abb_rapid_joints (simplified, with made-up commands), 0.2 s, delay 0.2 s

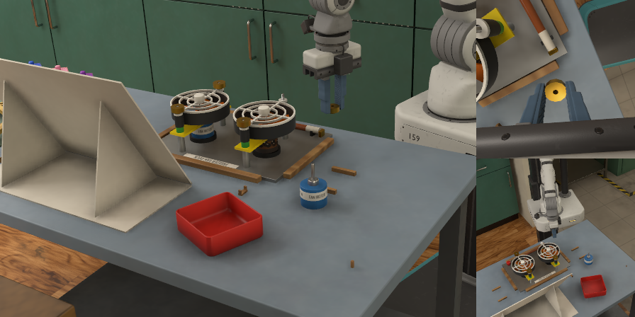R joints 14 3 133 0 44 -94, 396 -81 90, 1 0 -100, -98 17 -1, 25. Torso joints 433. Base. Camera 1481 894 699, -58 -68 -44, -74 67 -7
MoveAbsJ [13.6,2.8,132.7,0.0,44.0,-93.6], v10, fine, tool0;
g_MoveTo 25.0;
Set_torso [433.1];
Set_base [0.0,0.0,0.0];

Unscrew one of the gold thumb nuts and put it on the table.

MoveAbsJ [7.6,4.4,139.9,0.4,35.3,-71.7], v200, fine, tool0;
g_MoveTo 0.0;
Set_base [0.1,0.0,0.0];
